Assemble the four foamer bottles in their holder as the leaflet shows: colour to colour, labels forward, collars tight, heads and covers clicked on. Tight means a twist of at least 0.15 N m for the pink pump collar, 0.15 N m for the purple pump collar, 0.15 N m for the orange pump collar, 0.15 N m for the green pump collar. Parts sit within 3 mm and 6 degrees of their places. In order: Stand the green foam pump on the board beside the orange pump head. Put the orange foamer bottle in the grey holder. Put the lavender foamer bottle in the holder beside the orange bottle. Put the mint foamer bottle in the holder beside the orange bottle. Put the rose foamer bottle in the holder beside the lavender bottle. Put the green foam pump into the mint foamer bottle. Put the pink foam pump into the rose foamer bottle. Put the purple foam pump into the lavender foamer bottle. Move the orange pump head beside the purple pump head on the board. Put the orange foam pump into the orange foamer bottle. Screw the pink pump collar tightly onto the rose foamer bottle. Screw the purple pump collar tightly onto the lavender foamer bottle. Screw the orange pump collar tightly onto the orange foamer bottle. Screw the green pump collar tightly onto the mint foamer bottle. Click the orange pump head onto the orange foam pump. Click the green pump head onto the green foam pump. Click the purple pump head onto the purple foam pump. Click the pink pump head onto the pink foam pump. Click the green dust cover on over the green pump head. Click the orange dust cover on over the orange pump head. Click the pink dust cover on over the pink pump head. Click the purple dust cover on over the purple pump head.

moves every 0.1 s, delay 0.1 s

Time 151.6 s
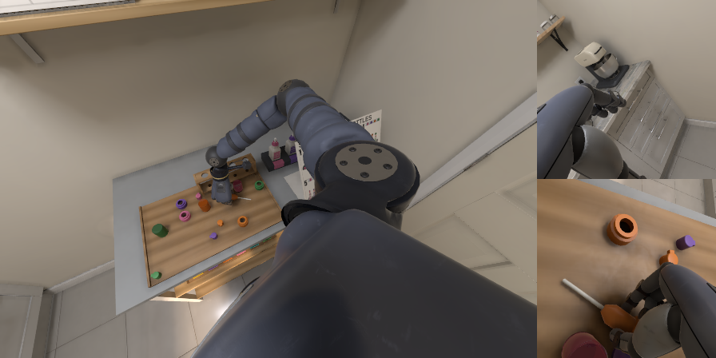C555 R458667344502594534497534406010t515528624i515563625m507544570r490540562l479540556e515565360 L359577203467594510590534474096t515512623i521394624m504394625r487393622l472396602e426529116 E446555

Rt502516496m500500497r500501497l500500498
hold
Rm500500497r500501497l500501498
R501498499
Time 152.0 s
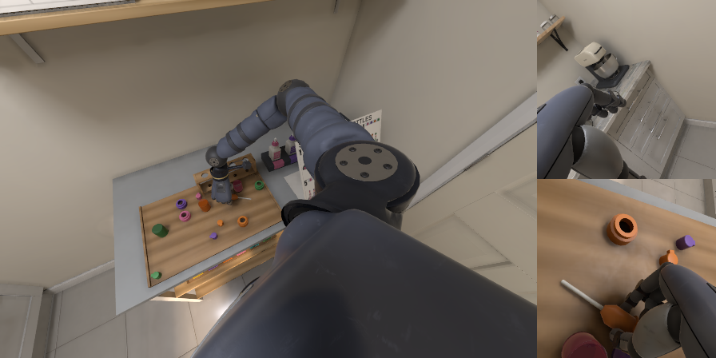C555 R458667344502594534497534406010t515528624i516563625m507544566r490541558l479540553e515565360 L359577203467594510590534474096t515512623i521394624m504394625r487393622l472396602e426529116 E446555

R503495497
R505494493m500501498r500501499l500501499
R507494489e504493502
R509497487
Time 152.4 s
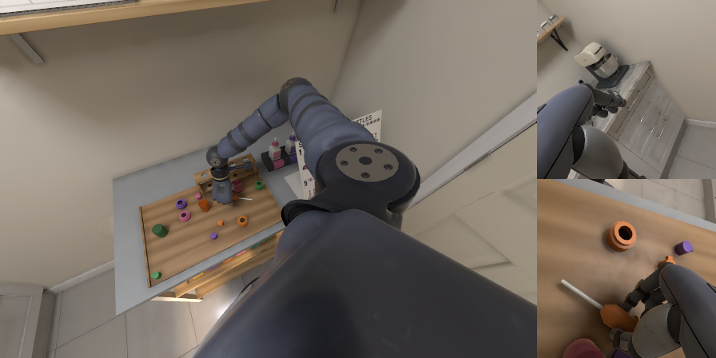C555 R459665342502594534497534406011t515528624i516563625m507544564r490541557l478541552e516564360 L359577203467594510590534474096t515512623i521394624m504394625r487393622l472396602e426529116 E446555

R509501487r500501499l500500499
R507504490
R504506494
R502506497
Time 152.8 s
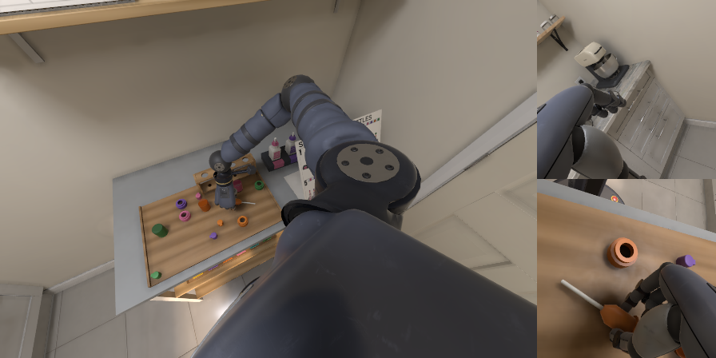C555 R462665337502594534497534406011t515528624i516563625m507545563r490542556l478542551e518562361 L359577203467594510590534474096t515512623i521394624m504394625r487393622l472396602e426529116 E446555

R501504499
hold
R500501500
hold
hold
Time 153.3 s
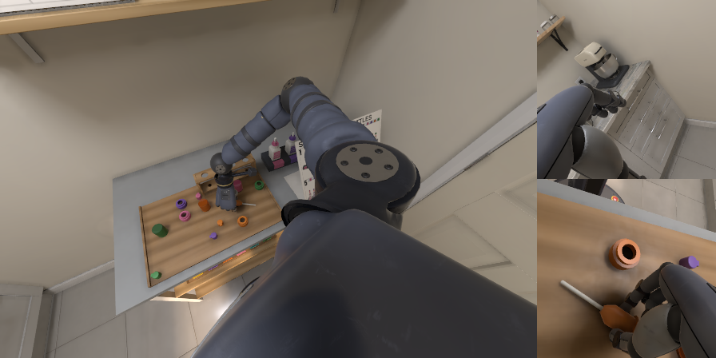C555 R463666337501594534497534406011t515528624i516562625m507545563r490542556l478542551e518563361 L359577203467594510590534474096t515512623i521394624m504394625r487393622l472396602e426529116 E446555

Rt501508498i500492498
Rt500501500i500500501
Rt500499500i500502500
Rt500498500i500503500
Rt500497500i500505500
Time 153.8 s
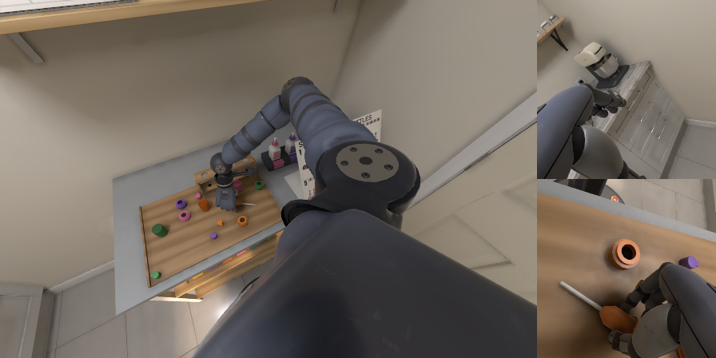C555 R463666337501594534497534406014t515525625i516563626m507545563r490542556l478542551e518563361 L359577203467594510590534474096t515512623i521394624m504394625r487393622l472396602e426529116 E446555

Rt500493500i500511500m500500502r500499502l500499501
Rt500487500i499519500m500499507r500497503l501498505
Rt500491500i499522500m500498507r500499506l501499504
Rt500496500i499521500m500499507r500499504l501498504
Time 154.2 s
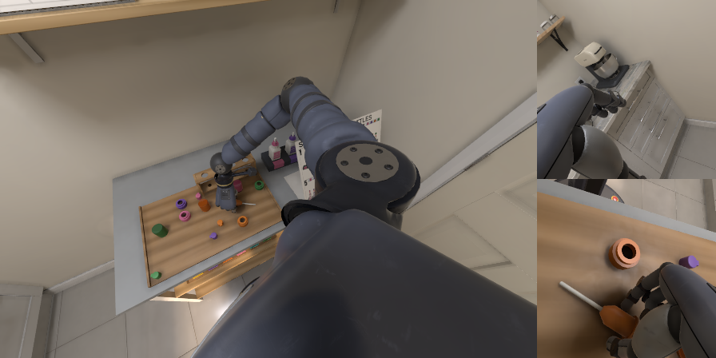C555 R463666337501594534497534406028t515514625i516571624m507543569r490540559l478540554e518563361 L359577203467594510590534474096t515512623i521394624m504394625r487393622l472396602e426529116 E446555

Ri499520500m500500505r500500503l500499504
Ri498519500r500500502l500499504
Ri498518500r500500502l500501503
Ri498519500r500500502l501500502
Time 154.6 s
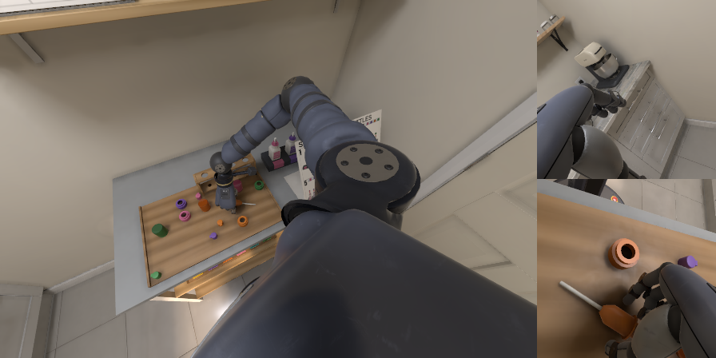C555 R463666337501594534497534406031t515514625i516576624m507543573r490540563l478539559e518563361 L359577203467594510590534474096t515512623i521394624m504394625r487393622l472396602e426529116 E446555

Ri498519500m499500501r500500502
Ri498519500r500500502
Ri498519500
Ri498519500
Ri498520500
R499498499498500500500
R498488500494501500500
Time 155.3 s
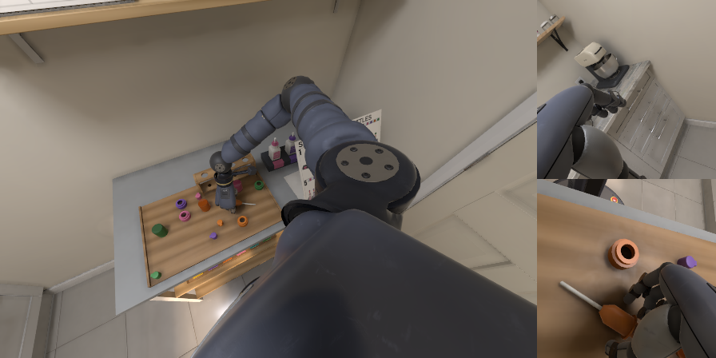C555 R462665337501595532497532405036t515514625i514586626m506543574r490540566l479539560e518563361 L359577203467594510590534474096t515512623i521394624m504394625r487393622l472396602e426529116 E446555

R495484503490502500500
R492483505486502501500i501490501
R491486505483502501500i501484501
R489488505482502501500i501485501
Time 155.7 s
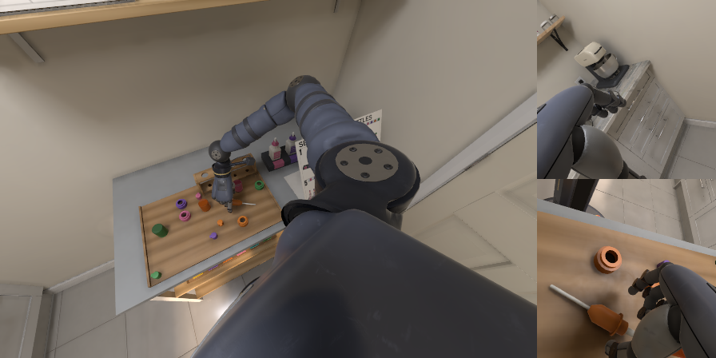C555 R460658338501599512494512401036t515514625i514587626m506543574r490540566l479539560e521564361 L359577203467594510590534474096t515512623i521394624m504394625r487393622l472396602e426529116 E446555

R490491504486502501500i501492500e494504499
R494496502e495499500
hold
hold
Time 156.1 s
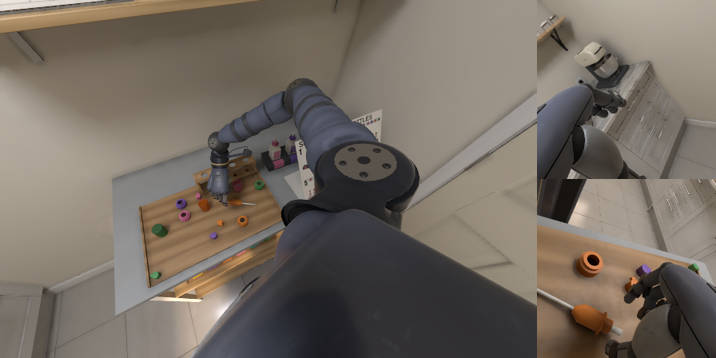C555 R457655338500600500493500400032t515514625i515579626m506543574r490540566l479539560e520564360 L359577203467594510590534474096t515512623i521394624m504394625r487393622l472396602e427528116 E446555

hold
R501509500t500503500i500495500
R500517501500499501500
R500520500t500503500i500495500
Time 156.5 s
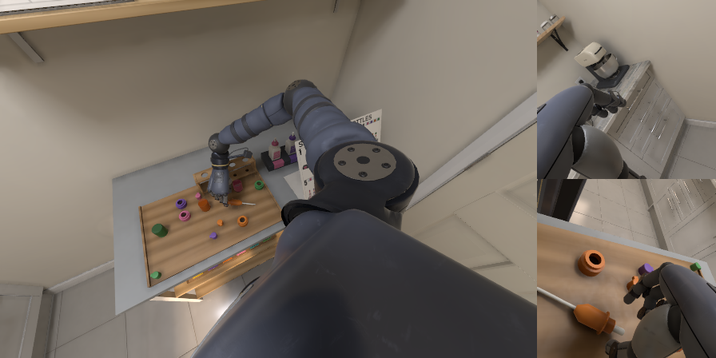C555 R457659338500600500493500400028t515516625i515576626m506543574r490540566l479539560e519567360 L359577203467594510590534474096t515512623i521394624m504394625r487393622l472396602e426528116 E446555

R500518500t501505500i500494500
R501513500t500505500
R500508500t500505500i499494500
Rt500505500i500494500
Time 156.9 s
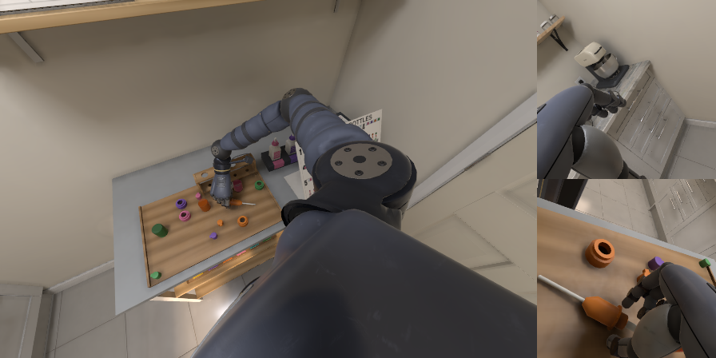C555 R457665338500600500494500400020t515521625i515570626m506543574r490540566l479539560e517570359 L359577203467594510590534474096t515512623i521394624m504394625r487393622l472396602e426528116 E446555

R500501500t500506500i500494500
Rt500506500i500493500
Rt500506500i500494500
Rt500506500i500493500
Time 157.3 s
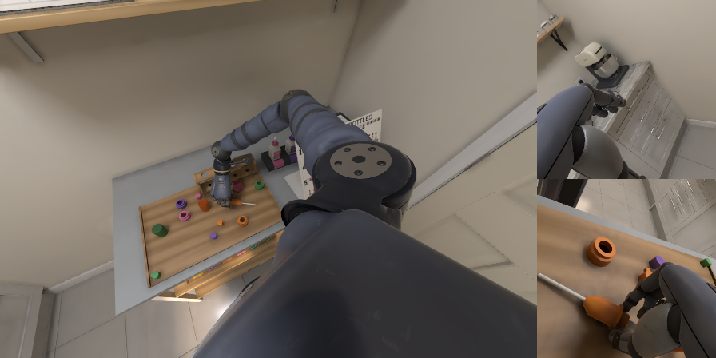C555 R457665338500600500493500400010t515528625i515563626m506543574r490540566l479539560e517570359 L359577203467594510590534474096t515512623i521394624m504394625r487393622l472396602e427528116 E446555

Rt500506500i501493500
Rt500503499i501496499
Rt500505498i501494498m500500498r500500498l500501498
Rm501500497r500500497l500500497
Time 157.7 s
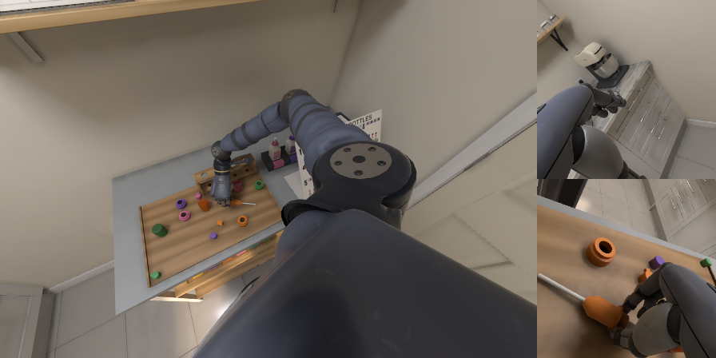C555 R457665338500600500493500400008t515529625i516560626m506543574r490540565l479539559e517570359 L359577203467594510590534474096t515512623i521394624m504394625r487393622l472396602e426528116 E446555

hold
Rm500500497r500501498l500500498
hold
R500497500
R500485500t501505499m500500498r499501499l500501499
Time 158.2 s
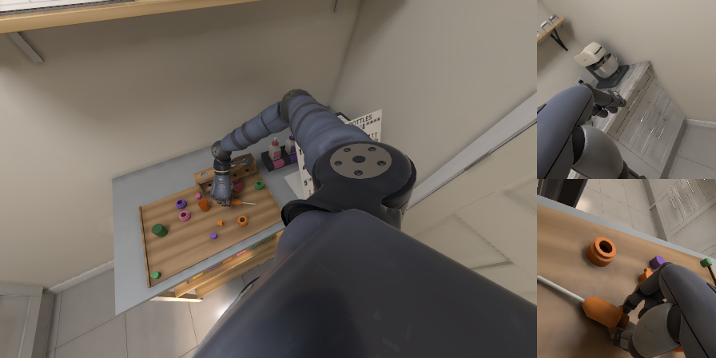C555 R457665338500600500493500400008t515529625i516560626m506543570r490541562l479539556e517570359 L359577203467594510590534474096t515512623i521394624m504394625r487393622l472396602e426528116 E446555

R500470500
R500456500e513476506
R500448500e513472506
R500446500e514473505
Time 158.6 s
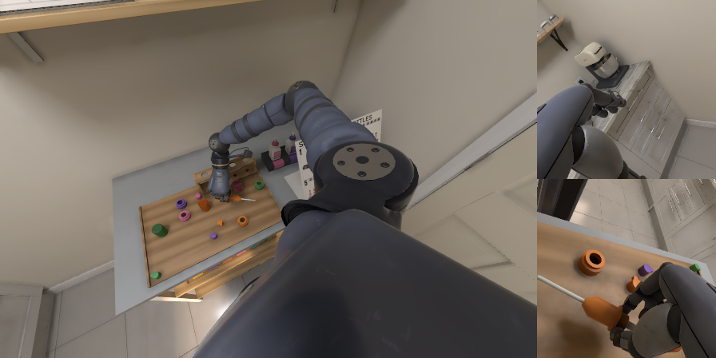C555 R457651338499600500493500400008t515529625i516560626m506544569r490542561l478540556e523561361 L359577203467594510590534474096t515512623i521394624m504394625r487393622l472396602e426529116 E446555

R501446500e516477503
R500448500500506501500e520478502
R500451500500513502500
R502455500501520504500
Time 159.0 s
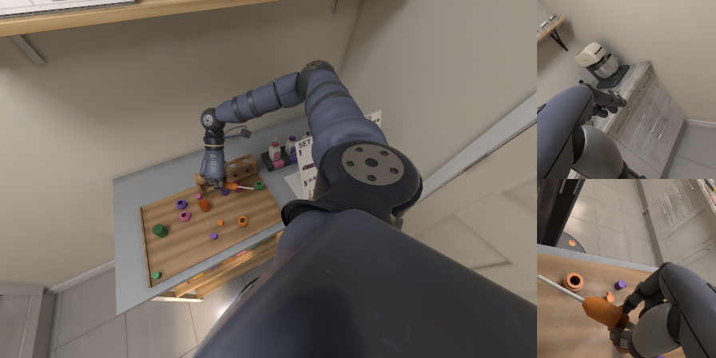C555 R457627338498600501487501401008t515529625i516560626m506544569r490542561l478540556e533551362 L359577203467594510590534474096t515512623i521394624m504394625r487393622l472396602e426529116 E446555

R504457502502525506500
R509461507502527506500
R513465512503528506500
R518474519504528506500
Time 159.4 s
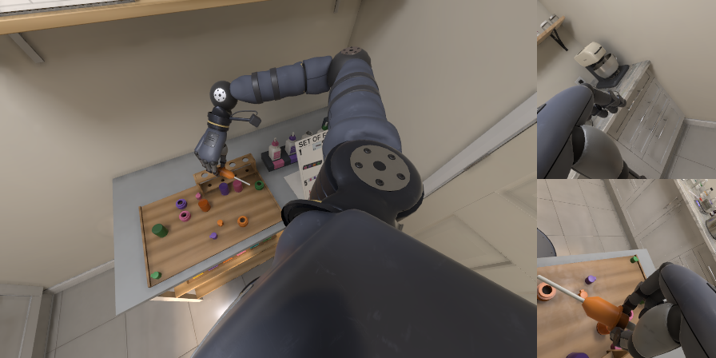C555 R459609341491599507451501413008t515529625i516560626m506544569r490542561l478540556e553547358 L359577203467594510590534474096t515512623i521394624m504394625r487393622l472396602e426529116 E446555

R524483524504527505500
R527491528505527505500
R527496529506528504500
R527499529506528503500
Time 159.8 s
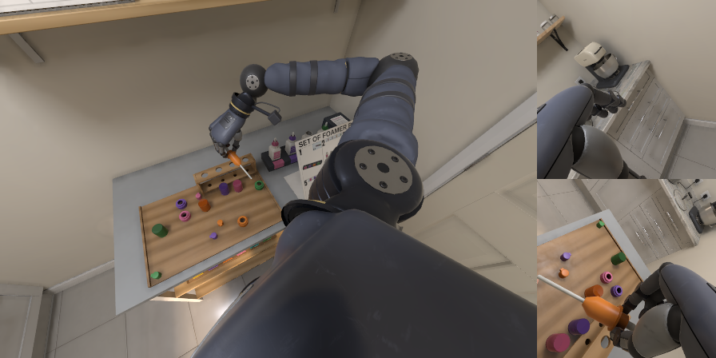C555 R468602350488598517423501437008t515529625i516560626m506544569r490542561l478540556e569548351 L359577203467594510590534474096t515512623i521394624m504394625r487393622l472396602e426529116 E446555

R527500529506527503500
R527500529507527502500e527507476
R526501529507528501500e522508479
R526500529507528501500
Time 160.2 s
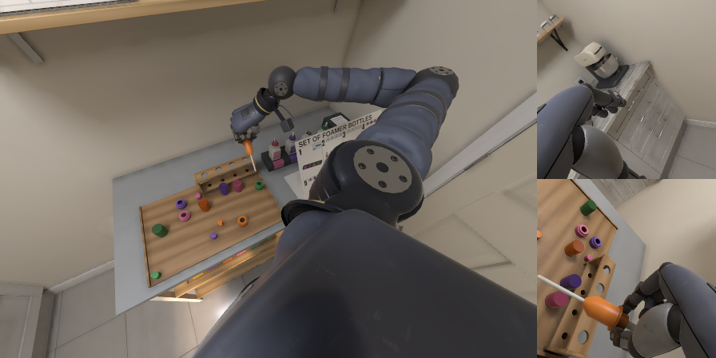C555 R482602366495595532402502480008t515529625i516560626m506544569r490542561l478540556e585551338 L359577203467594510590534474096t515512623i521394624m504394625r487393622l472396602e426528116 E446555

R526500529507528500500
R526501529507528498500
R526501530507528498500
R527501529507528497500e502503498
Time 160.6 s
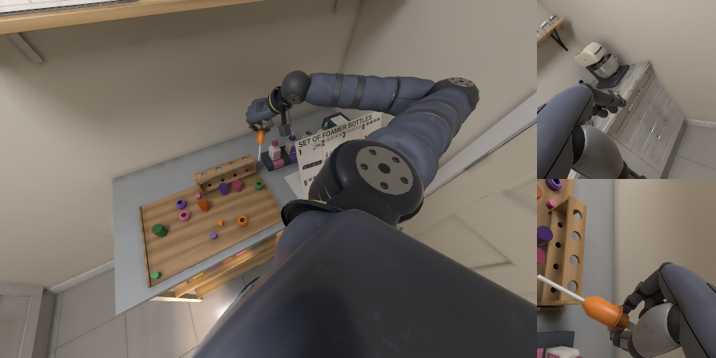C555 R494602379511591540403502522008t515529625i516560626m506544569r490542561l478540556e589552333 L359577203467594510590534474096t515512623i521394624m504394625r487393622l472396602e426529116 E446555

R529501528507528496500e499504501
R530500526507528496500
R532501524506528495500
R533501522505528494500
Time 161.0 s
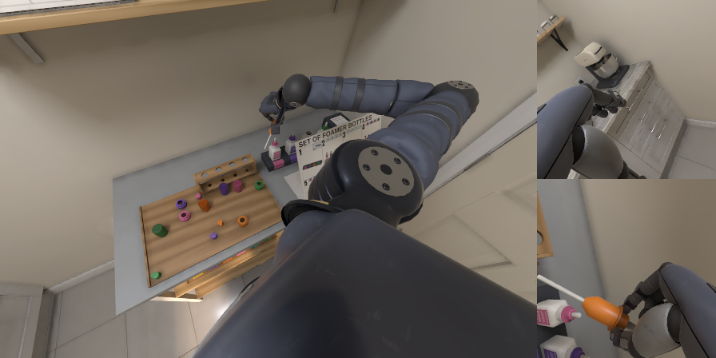C555 R508602390532586540421502561008t515529625i516560626m506544569r490542561l478540556e589552334 L359577203467594510590534474096t515512623i521394624m504394625r487393622l472396602e426529116 E446555

R534501520505528494500
R535501518504528493500
R536501517503528493500
R537500516502528492500
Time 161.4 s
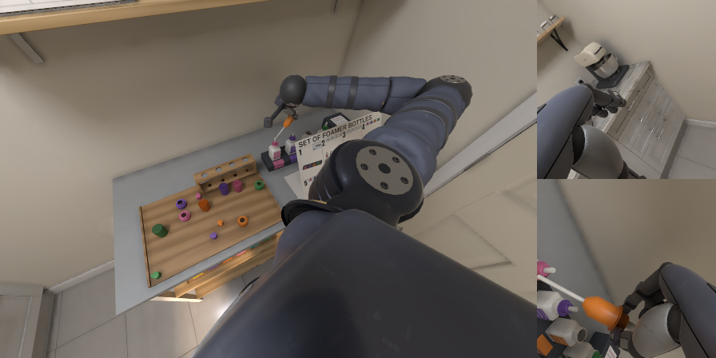C555 R525602399553580527453502588008t515529625i516560626m506544569r490542561l478540556e585551338 L359577203467594510590534474096t515512623i521394624m504394625r487393622l472396602e426529116 E446555

R538501516502528492500
R537501517501528492500
R537501517500528492500
R538503517499528492500
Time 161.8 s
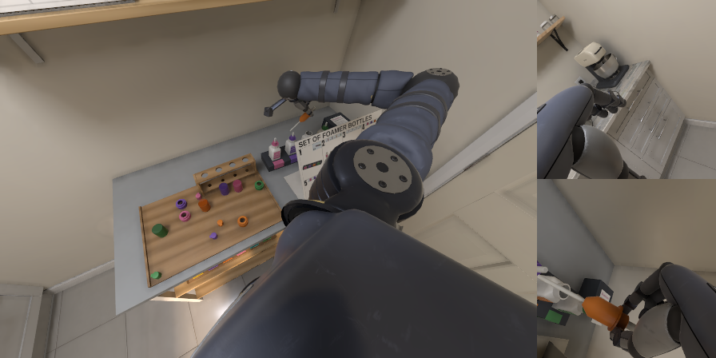C555 R542602405568573502494502600008t515529625i516560626m506544569r490542561l478540556e580550343 L359577203467594510590534474096t515512623i521394624m504394625r487393622l472396602e426529116 E446555

R538506517498528492500
R535513515498528493500
R530521513498526493500
R519529509498517495500
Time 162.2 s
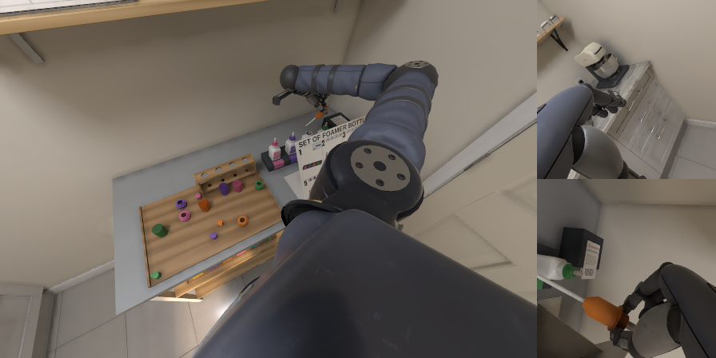C555 R558606411570566471536503593008t515529625i516560626m506544569r490542561l478540556e570550350 L359577203467594510590534474096t515512623i521394624m504394625r487393622l472396602e426529116 E446555

R508531504498507498500
R502520500499502499500
hold
hold
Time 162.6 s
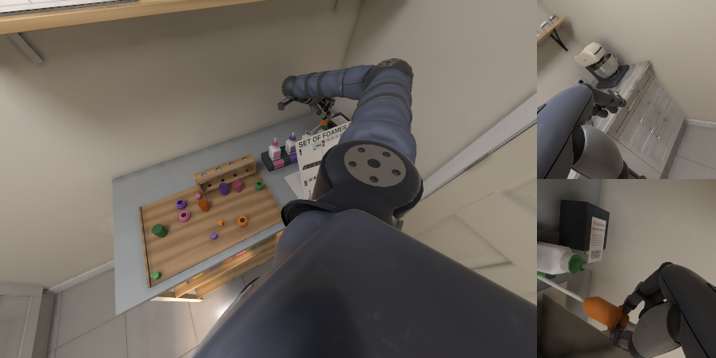C555 R562616412568562462547503588008t515529625i516560626m506544569r490542561l478540556e565551353 L359577203467594510590534474096t515512623i521394624m504394625r487393622l472396602e426529116 E446555

hold
hold
hold
R499501501
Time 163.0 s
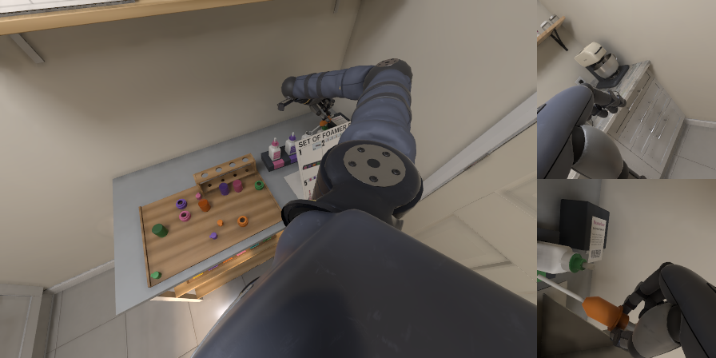C555 R562616412568562462547503588008t515529625i516560626m506544569r490542561l478540556e565551353 L359577203467594510590534474096t515512623i521394624m504394625r487393622l472396602e426529116 E446555

hold
hold
hold
R496506501
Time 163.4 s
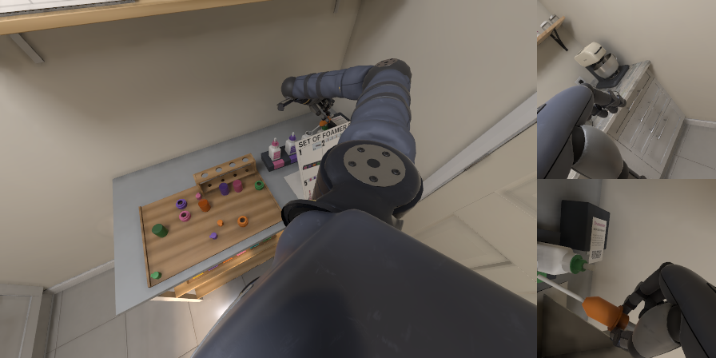C555 R562616412568562462547503588008t515529625i516560626m506544569r490542561l478540556e565551353 L359577203467594510590534474096t515512623i521394624m504394625r487393622l472396602e426529116 E446555

R492512503e488499507
R490515504
R489513505
R487509505
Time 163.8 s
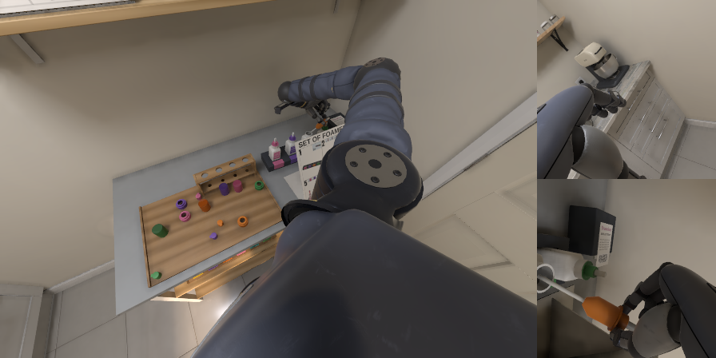C555 R558622414568562462547503588008t515529625i516560626m506544569r490542561l478540556e559552356 L359577203467594510590534474096t515512623i521394624m504394625r487393622l472396602e426529116 E446555

R485503506
R484500507
R485501508
R485503507
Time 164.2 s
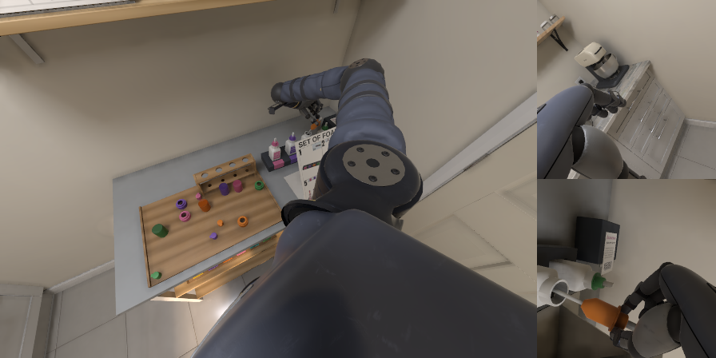C555 R552623416568562462547503588008t515529625i516560626m506544569r490542561l478540556e553553358 L359577203467594510590534474096t515512623i521394624m504394625r487393622l472396602e426529116 E446555

R486505506
R486505506
R488505506
R492505504
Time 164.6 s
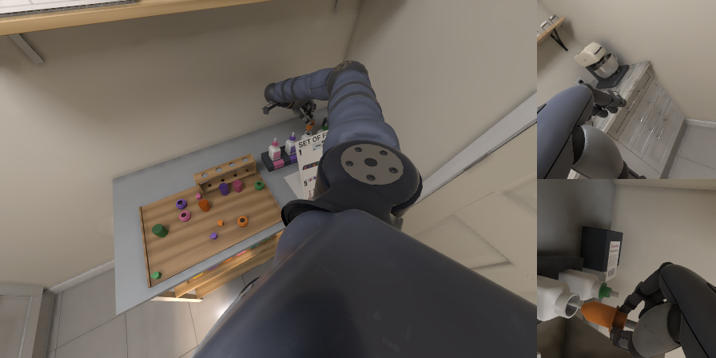C555 R545626420568562462547503588008t515529625i516560626m506544569r490542561l478540556e544555360 L359577203467594510590534474096t515512623i521394624m504394625r487393622l472396602e426529116 E446555

R498505501
R504507498
R507510497
R506514498
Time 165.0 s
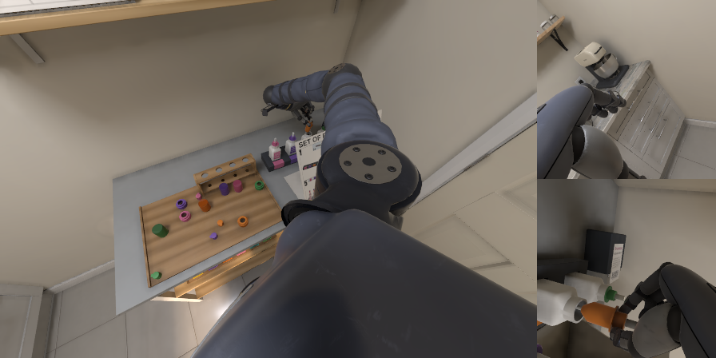C555 R546629419568562462547503588008t515529625i516560626m506544569r490542561l478540556e544556360 L359577203467594510590534474096t515512623i521394624m504394625r487393622l472396602e426529116 E446555

R502517499e494504500
R500518499e491505501
R499518500
R500516500
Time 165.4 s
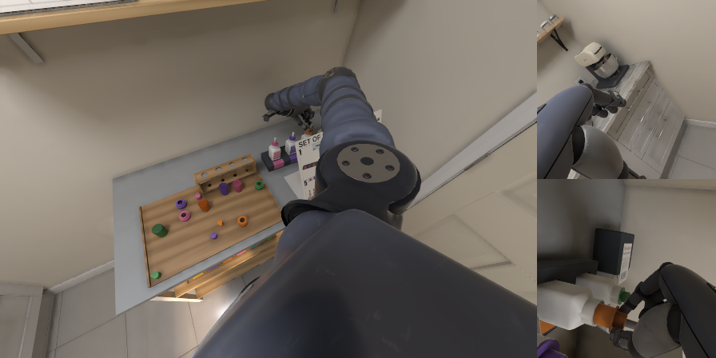C555 R546636419568562462547503588008t515529625i516560626m506544569r490542561l478540556e540559360 L359577203467594510590534474096t515512623i521394624m504394625r487393622l472396602e426529116 E446555

R501511500
R500506500
hold
hold
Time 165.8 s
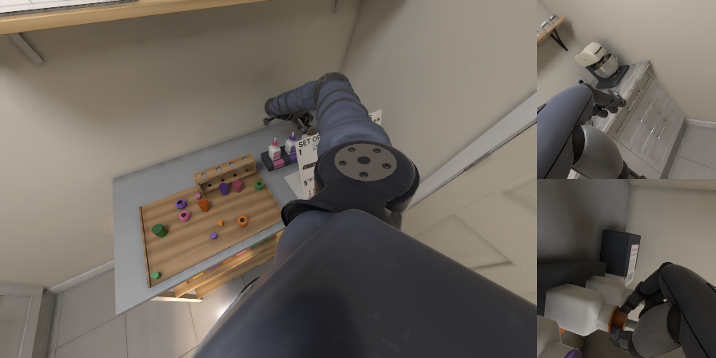C555 R546640419568562462546503588008t515529625i515560626m506544569r490542561l478540556e538561361 L359577203467594510590534474096t515512623i521394624m504394625r487393622l472396602e426529116 E446555

R500500500500500501500
hold
Rt501504499i501496499
Rt500501500i500499500
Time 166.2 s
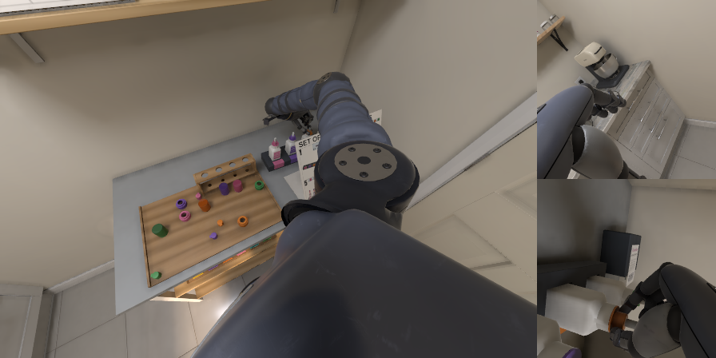C555 R546639419568563462546503588008t515529625i516560626m506544569r490542561l478540556e539561361 L359577203467594510590534474096t515512623i521394624m504394625r487393622l472396602e426529116 E446555

Rt500499500i500501500
Rt500498500i500502500
Rt500497500i500504500
Rt500496500i499505500
Rt500492500i499514499m500500502r500500502l500500502
